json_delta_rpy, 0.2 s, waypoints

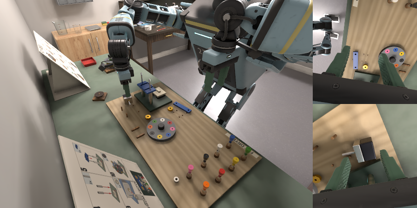R 573 -106 79, 0 0 -100, -26 -96 0, 56. L 399 244 227, 0 0 -100, 100 0 0, 54. Base. Camera 801 510 522, -42 -65 -64, -83 56 -3

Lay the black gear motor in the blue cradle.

{"right": {"position": {"x": 0.2, "y": 0.0, "z": 0.9}, "rotation": {"roll": -0.2, "pitch": -0.5, "yaw": 0.0}}, "left": {"position": {"x": 0.1, "y": 0.0, "z": -0.4}}, "base": {"forward": -0.1, "left": -0.1, "turn_left": 0.0}}
